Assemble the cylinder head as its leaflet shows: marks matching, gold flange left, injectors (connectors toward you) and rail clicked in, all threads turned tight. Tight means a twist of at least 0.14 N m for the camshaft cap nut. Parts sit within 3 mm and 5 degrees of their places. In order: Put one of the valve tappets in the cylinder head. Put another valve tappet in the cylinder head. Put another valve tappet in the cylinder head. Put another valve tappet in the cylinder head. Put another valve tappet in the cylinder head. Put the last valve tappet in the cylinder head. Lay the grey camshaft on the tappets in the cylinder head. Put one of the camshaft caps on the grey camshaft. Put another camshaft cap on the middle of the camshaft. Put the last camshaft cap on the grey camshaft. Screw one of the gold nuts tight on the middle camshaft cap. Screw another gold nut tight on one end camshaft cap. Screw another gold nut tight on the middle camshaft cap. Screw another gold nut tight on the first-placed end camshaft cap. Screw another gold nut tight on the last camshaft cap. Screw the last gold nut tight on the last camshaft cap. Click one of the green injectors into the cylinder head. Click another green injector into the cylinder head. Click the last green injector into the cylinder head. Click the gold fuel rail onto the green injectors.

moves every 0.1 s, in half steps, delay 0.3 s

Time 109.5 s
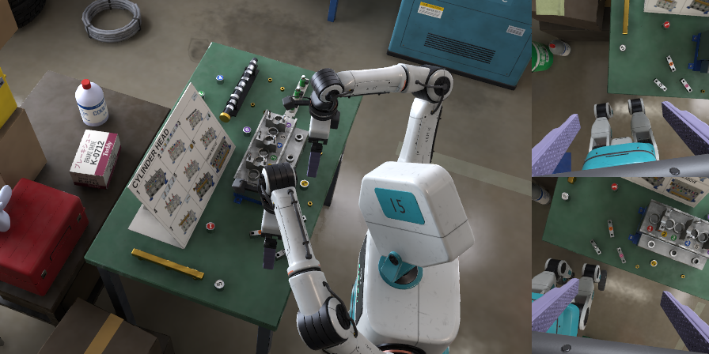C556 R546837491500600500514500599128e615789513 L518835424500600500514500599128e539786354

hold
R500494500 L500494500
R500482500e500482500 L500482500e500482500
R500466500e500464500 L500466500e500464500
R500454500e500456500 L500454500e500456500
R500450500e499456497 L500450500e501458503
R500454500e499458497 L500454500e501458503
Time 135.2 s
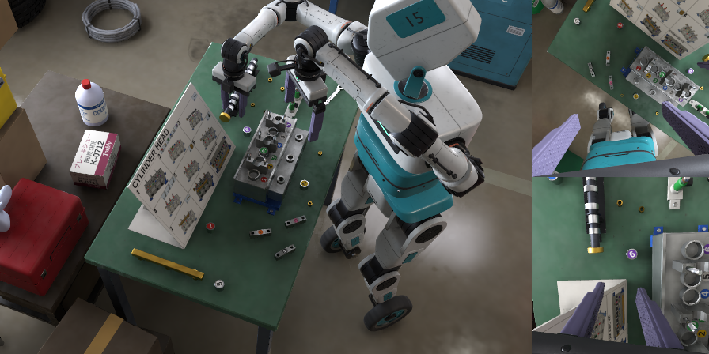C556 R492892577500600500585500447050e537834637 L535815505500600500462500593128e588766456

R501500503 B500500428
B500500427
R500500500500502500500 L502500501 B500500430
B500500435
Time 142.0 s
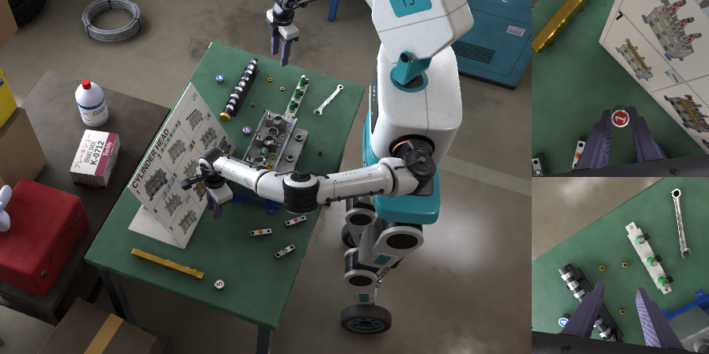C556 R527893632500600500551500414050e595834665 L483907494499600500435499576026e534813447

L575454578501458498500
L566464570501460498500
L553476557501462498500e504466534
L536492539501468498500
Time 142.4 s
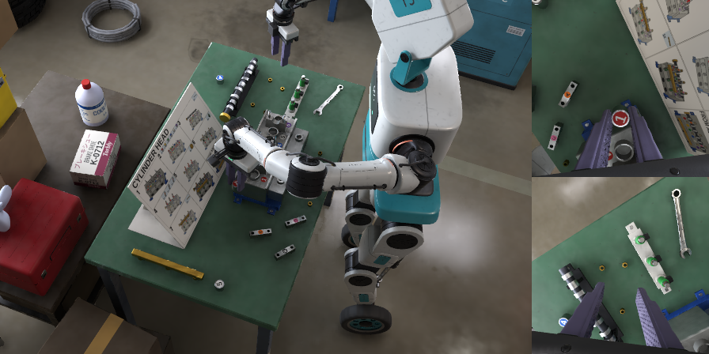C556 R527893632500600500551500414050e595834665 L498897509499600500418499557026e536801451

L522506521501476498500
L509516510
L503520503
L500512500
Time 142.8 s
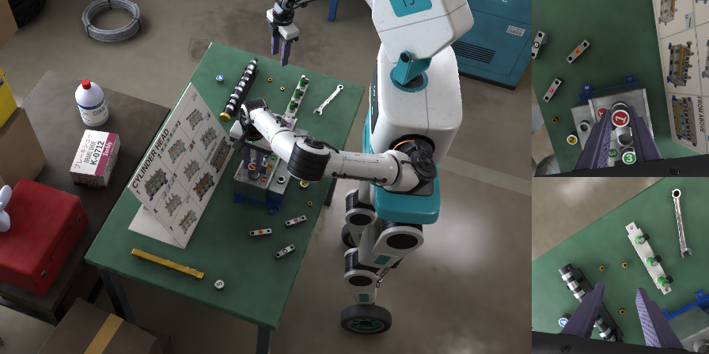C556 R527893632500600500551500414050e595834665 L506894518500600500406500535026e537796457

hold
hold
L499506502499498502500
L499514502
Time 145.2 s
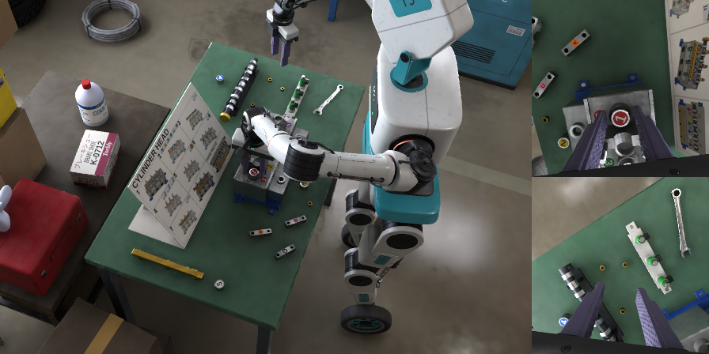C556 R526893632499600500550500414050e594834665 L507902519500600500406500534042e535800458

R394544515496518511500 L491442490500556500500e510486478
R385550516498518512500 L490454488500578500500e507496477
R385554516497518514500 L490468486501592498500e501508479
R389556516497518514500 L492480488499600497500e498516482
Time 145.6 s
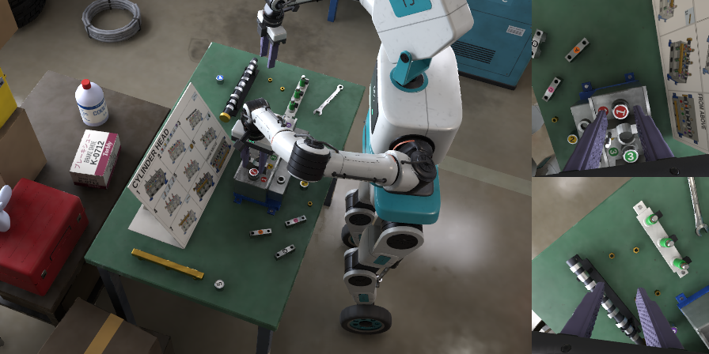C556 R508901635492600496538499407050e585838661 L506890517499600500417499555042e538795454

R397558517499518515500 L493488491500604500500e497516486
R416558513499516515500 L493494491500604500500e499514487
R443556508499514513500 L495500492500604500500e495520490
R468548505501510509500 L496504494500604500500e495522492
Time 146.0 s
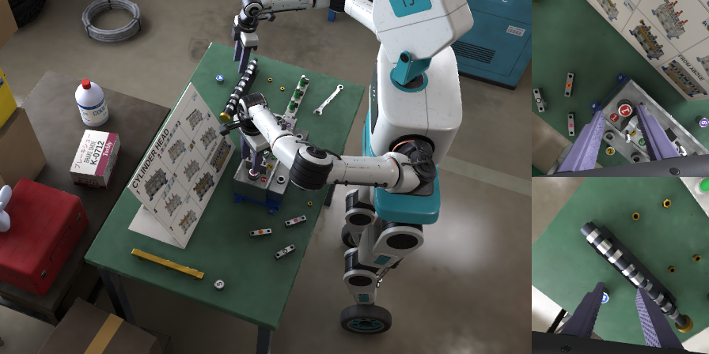C556 R487911638484599494526499404050e571844651 L504885515500600500466500594050e538798450

R486536503 L494506493499604502500
R497522501501502503500 L497508492500604500500
R500508500 L498508495500606500500e496518494
L496510494500606500500e497514497
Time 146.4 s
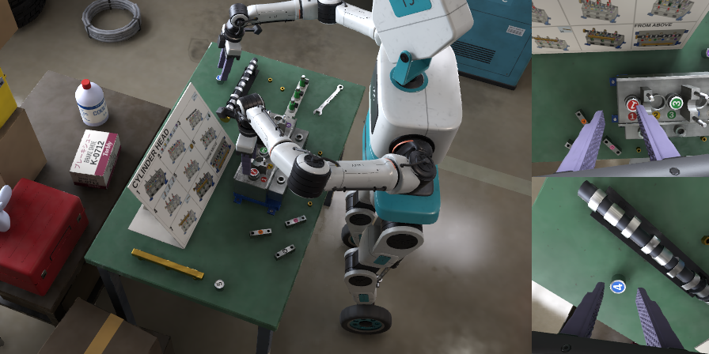C556 R476923639477597496518500402050e566849645 L503885513500600501542499591050e537802447

L496512494499604502500e497514497
L498514495500604500500e497516497
L497512497500604500500
L497514497500602500500
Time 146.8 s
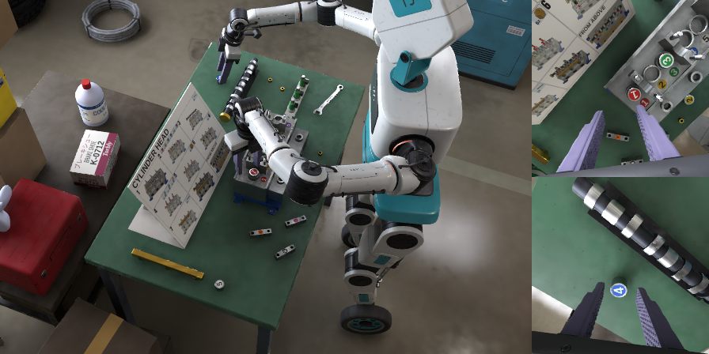C556 R476924639477597496517500401050e567849645 L502887512500600500597500524050e536806446

R500500500 L499514497500598500500
L498514499499588502500e499510497
L498512499499572502500e497506501
L500510500500552500500e497508501
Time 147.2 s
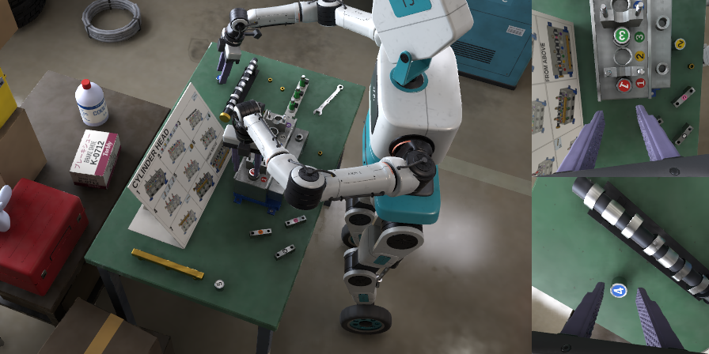C556 R476924639477597496517500401050e567849645 L501890511501600500586499450050e535811445

L501508498501534498500e501504496
L498506499500518500500e501502498
hold
hold
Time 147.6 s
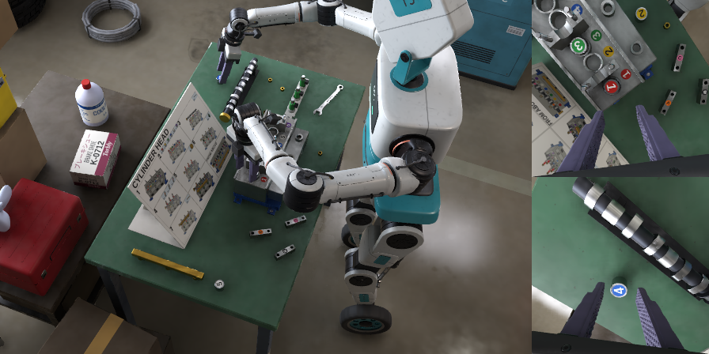C556 R476924639477597496517500402050e567849645 L501892511501600500558499419050e535812445

L500500500500500500500
hold
hold
R495508502499500502500
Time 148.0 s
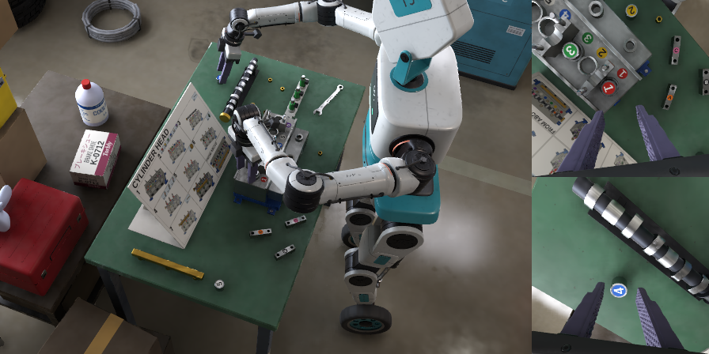C556 R476924639477597496517500401050e567849645 L501893511500600499556499417050e535812445

R492516503
R495514502
R496508499
R498506499
R500506500
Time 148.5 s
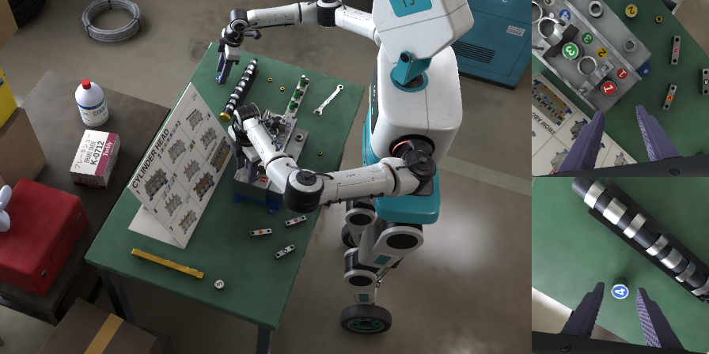C556 R475927640476597496517500401050e566850644 L501893511500600499556499417050e535812445

hold
hold
R500498500500500500460
R500500500500500500460
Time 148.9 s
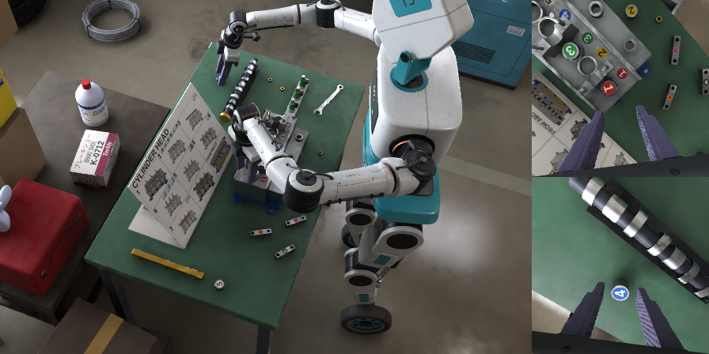C556 R475928640476597496517500402050e566851644 L501893511500600499556499417050e535812445

R500500500500500500460
R500500500500500500461
hold
hold
hold
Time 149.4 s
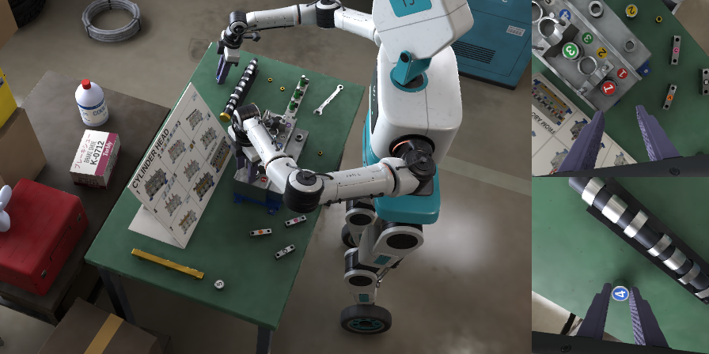C556 R475928640476597496517500402026e566851644 L501893511500600499556499417050e535812445

hold
R500486500
R501470496
R509450482
R520436463500498500500
R531426441500494500500
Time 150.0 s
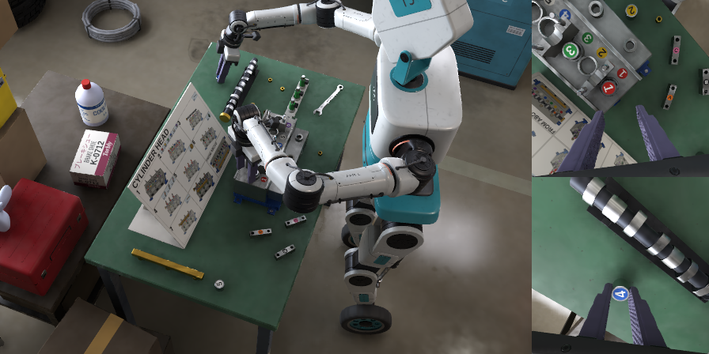C556 R475925640476597496517500401026e566849645 L501893511500600499556499417050e535812445

R540422423499492497500
R545424410499490497500
R547430404499486497500
R549438403499482497500
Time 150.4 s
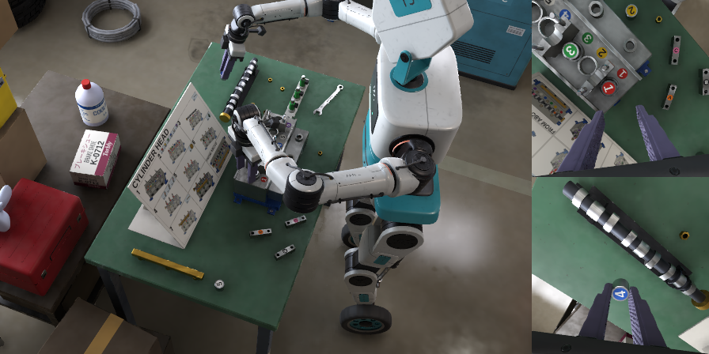C556 R481909628475597495521501402026e571845650 L501893511500600499556499417050e535812445

R550442401498480499500
R552446398498476499500
R552450396499474497500
R552458396499470497500
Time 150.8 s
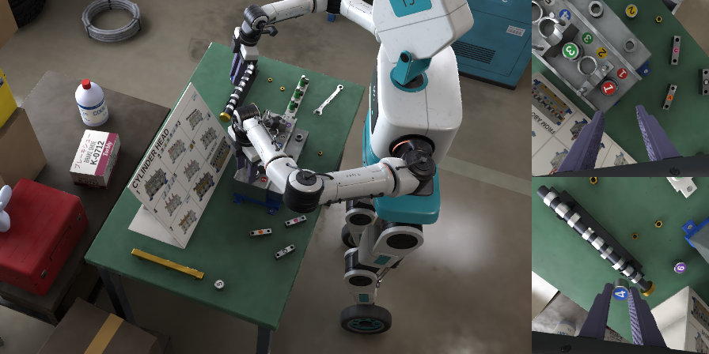C556 R492895607476597493532501405026e571841652 L501893511500600499556499417050e535812445

R552466396498466499500
R552472396498462499500
R552480396501458498500
R549490399500452500500
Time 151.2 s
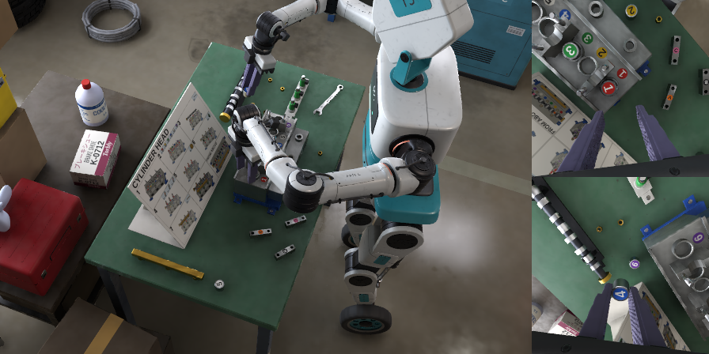C556 R503886584478597487552500415026e566839648 L501893511500600499556499417050e535812445

R549502405498448499500
R541520419498446499500
R532534437498448499500
R519544460498462499500
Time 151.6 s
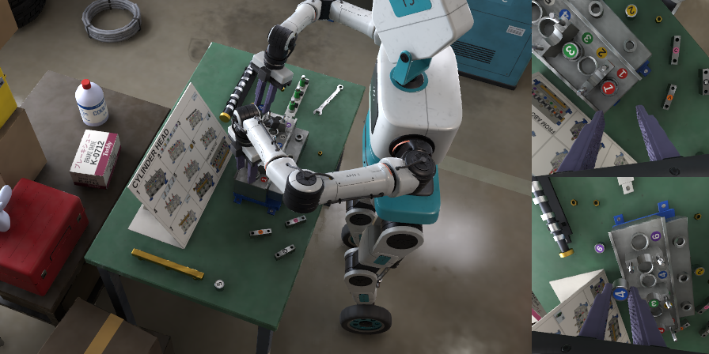C556 R514883563484597481579501438026e558840639 L501893511500600499556499417050e535812445

R510550480498476499500
R505542493500488500500
R500528500500496500500
R500514500
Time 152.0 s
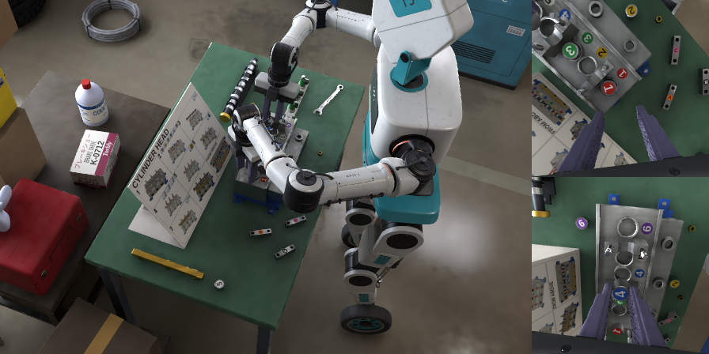C556 R519892553491597477593500464026e556845635 L501893511500600499556499417050e535812445

hold
hold
R499506502
R499514502502500501500
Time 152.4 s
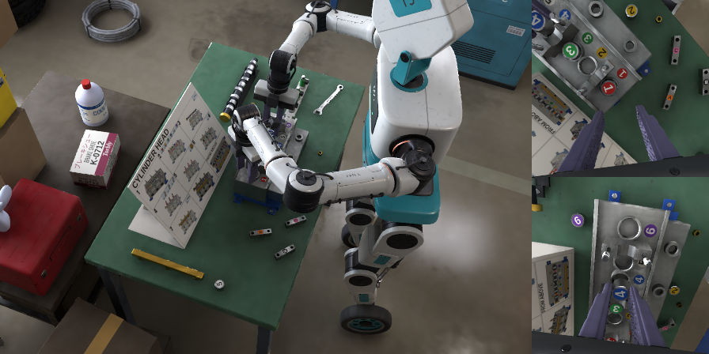C556 R519896553492597476594500466026e556846635 L501893511500600499556499417050e535812445

R499518502
R500516500
R500516500
R500516500
R500514500
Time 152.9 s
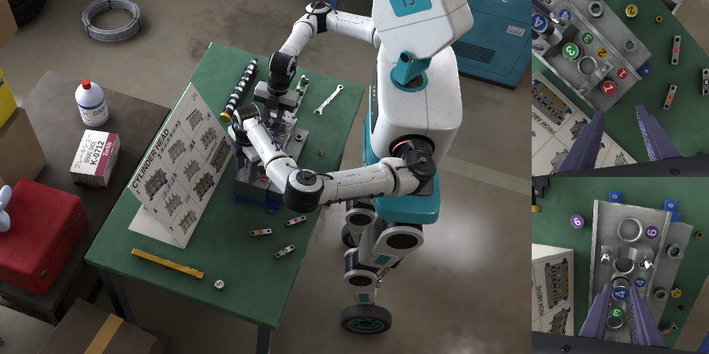C556 R519899553492597477594500466026e557848635 L501893511500600499556499417050e535812445

R500510500
hold
hold
hold
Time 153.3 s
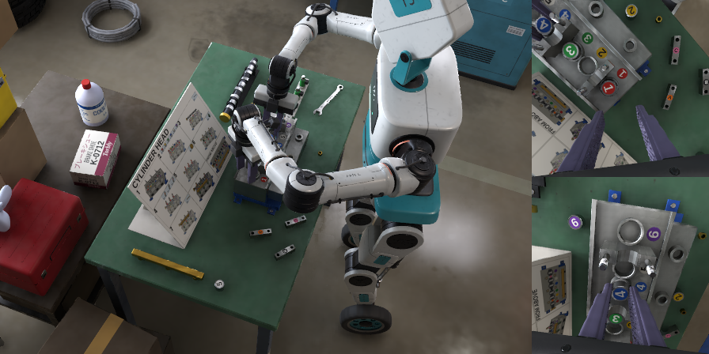C556 R519902553492597477594500466026e557849635 L501893511500600499556499417050e535812445

R500500500500500500516
hold
hold
hold
R500492500
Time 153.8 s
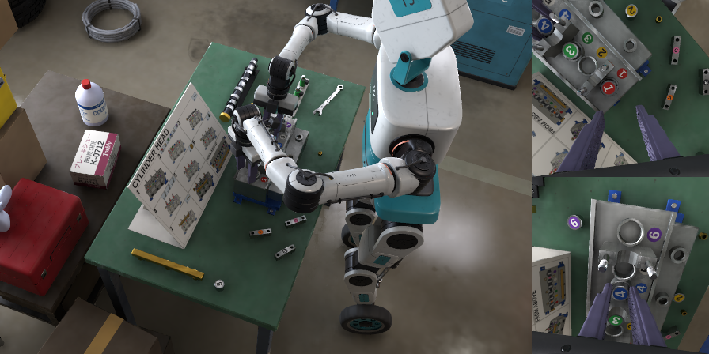C556 R519903553492597477594500466036e557849635 L501893511500600499556499417050e535812445

R500478500
R499468502500506500500
R496464505503518499500
R485470518505536498508
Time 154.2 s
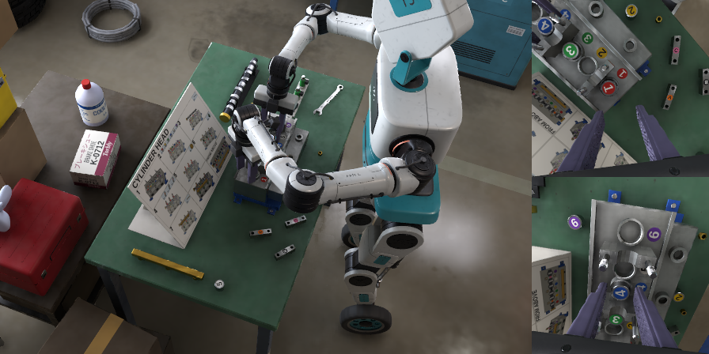C556 R519900553491597477594500465042e557848635 L501893511500600499556499417050e535812445

R470484534508556495500
R454500553509570493500 L506496502502502501500
R445512565510574491500 L514488503502506501500
R441520572508572490500 L529476509502512501500
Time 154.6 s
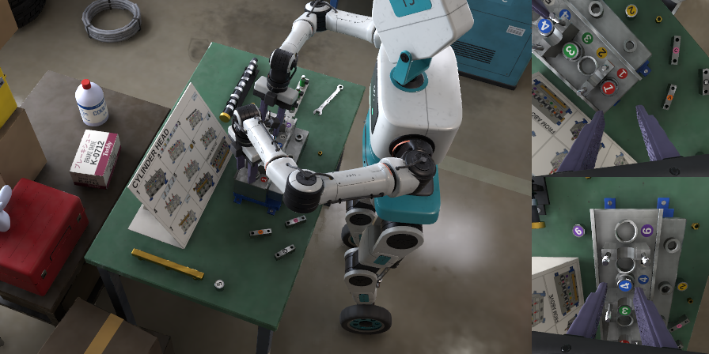C556 R516895557488598483582500442050e555845634 L501893511500600499556499417050e535812445

R438526573506572489500 L549466517500520500500
R441530572506572489500 L572462523500528500500
R445528567504570491500 L590464528500536500500e506474500
R453524555504566491500 L600478529499542497500e503476508
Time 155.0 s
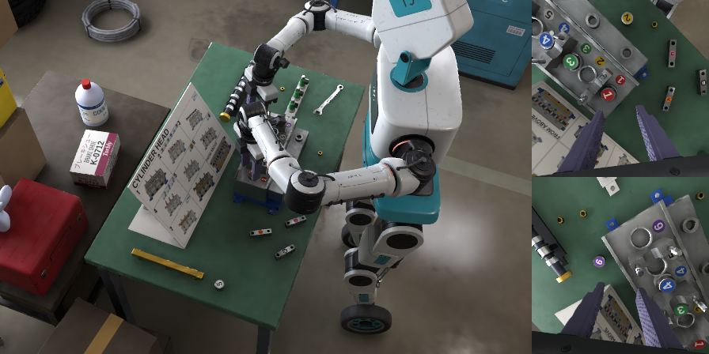C556 R501899574492600496532499405050e555845634 L510887513499600500545501411050e536810444

R463518542501558492500 L603500533499542497500
R475512527500546494500 L599526531501540498500
R486506514501532496500 L590548528501536498500
R494502504501518498500 L574572524501532498500e482528536
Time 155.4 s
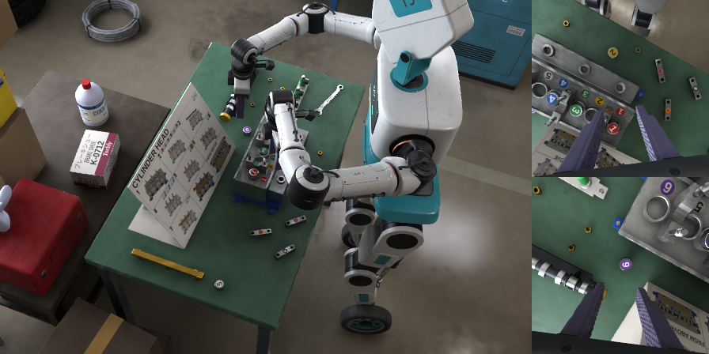C556 R493904584498600500490500401050e553845630 L529883519499600500520500402050e537806445

L559594520501524498500
L542606514501516498500
L525610507500510500500
L514598503500506500500
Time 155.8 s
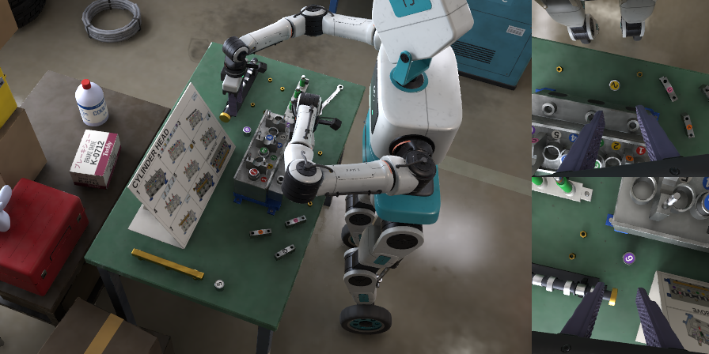C556 R491905586501600500474500404050e552845629 L545898525500600500496500400050e533812453

L506580502
L502558501e496528509
L500538500502500501500
L500520500
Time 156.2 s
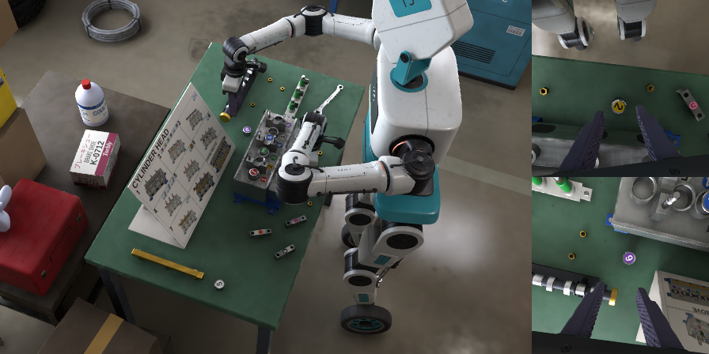C556 R491905586500600500474500403050e552845629 L549921526501600500491500400050e530825458

hold
hold
hold
L499508504
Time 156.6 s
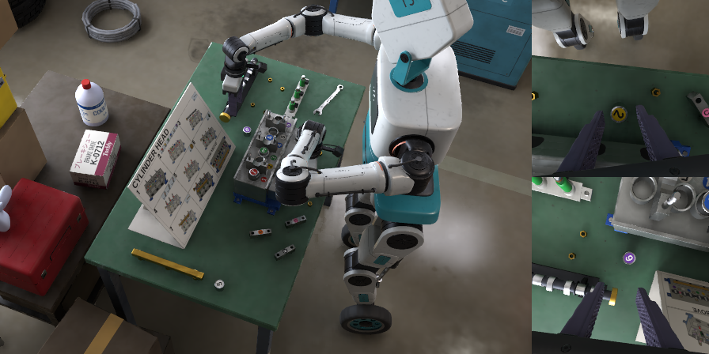C556 R491905586500600500474500403050e552845629 L549925526500600500491500400050e530828459

L498514506
L500514504
L500508500
L500506500
L500506500
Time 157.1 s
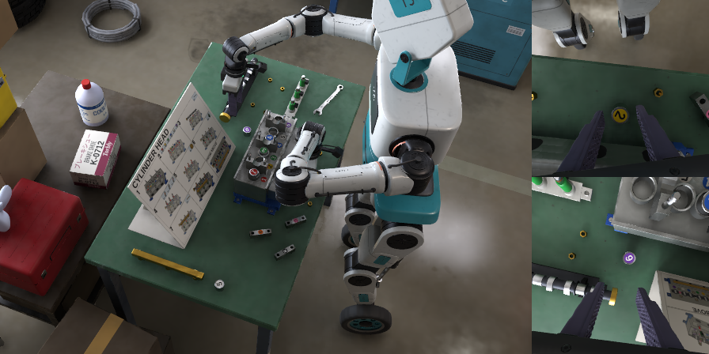C556 R491905586500600500474500403050e552845629 L549927526500600500491500400050e530829460

hold
hold
L500500500500500500460
L500500500500500500460
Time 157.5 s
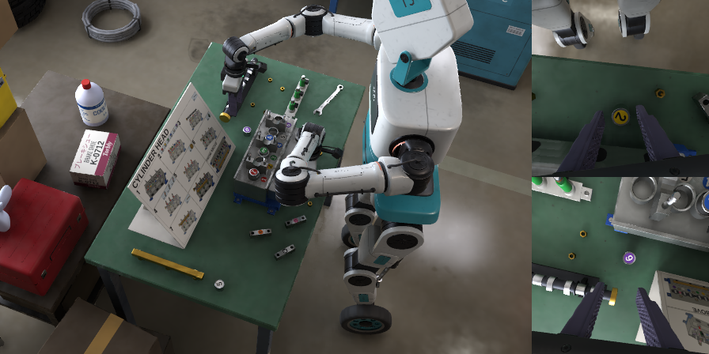C556 R491905586500600500474500403050e552845629 L549929526500600500491500400050e530830460

L500500500500500500460
hold
L501500498500500500465
hold
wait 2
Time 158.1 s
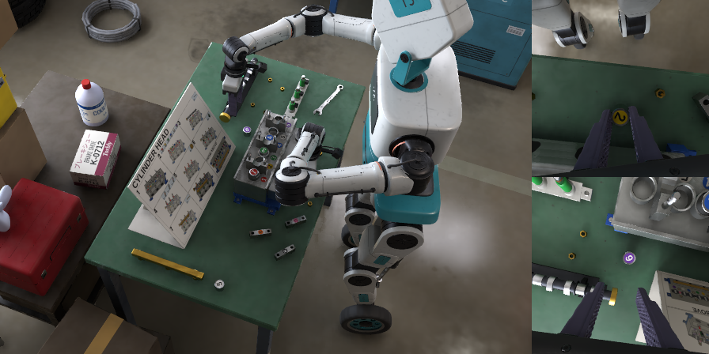C556 R491905586500600500474500403050e552845629 L549929526500600500491500400026e530830460

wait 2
L500486500
L500468500
L497440501500494500500
L495414502500488500500
L489398502498478499500
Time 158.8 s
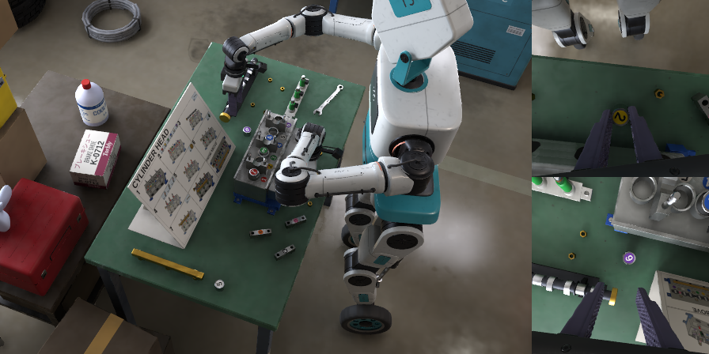C556 R491905586500600500474500403050e552845629 L549926526500600500491500400026e530828459

L478392502498466499500
L459400506500454500500e511440487
L443416508500444500500
L429438512498438499500
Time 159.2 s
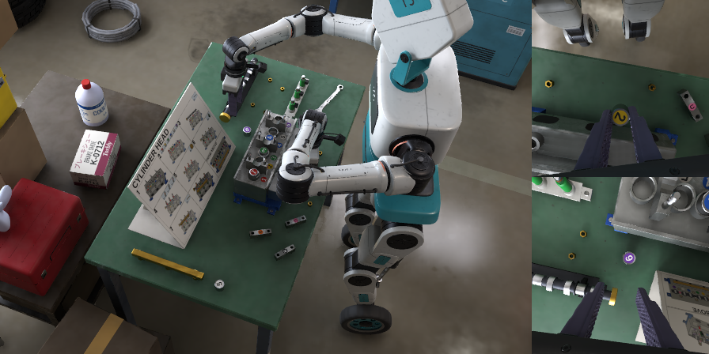C556 R491905586500600500474500403050e552845629 L547907527500600500504500400026e531816456

L418456514500434500500
L411474515500430500500
L410488513500430500500e497496518
L421504511499432502500e496500522
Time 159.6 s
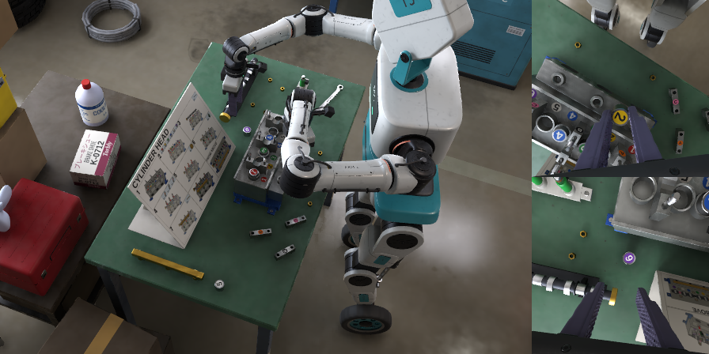C556 R491905586500600500474500403050e552845629 L532890529500600500551500414026e533809455

L436516510501436503500e496502522
L459528506501450503500e495508518
L480534503501466503500e495518509
L493532502499482502500e496516505
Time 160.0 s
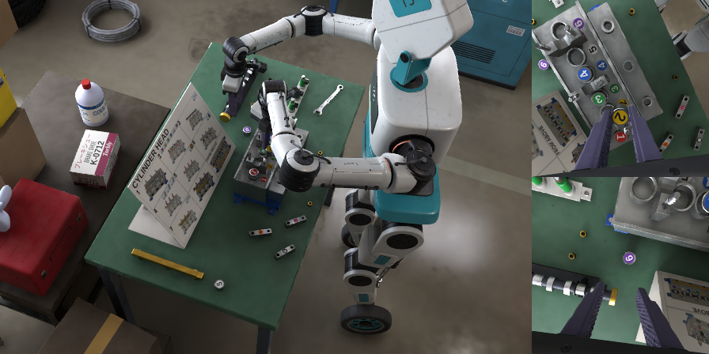C556 R491905586500600500474500403050e552845629 L515890532501600500587499451026e532809460

L497526501
L500514500
hold
hold
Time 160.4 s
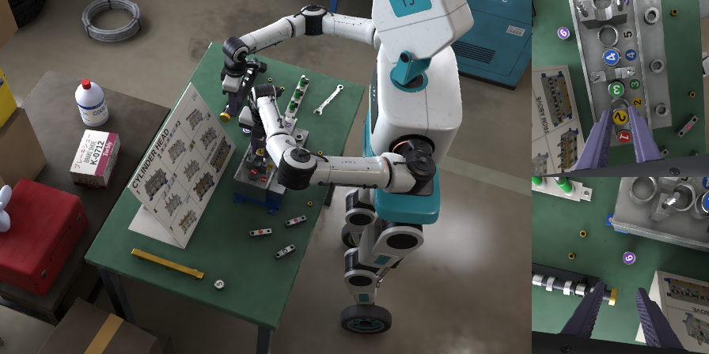C556 R491905586500600500474500403050e552845629 L512896532500600500594500466026e531812461

hold
L500506500
L501514498501500498500
L501518498
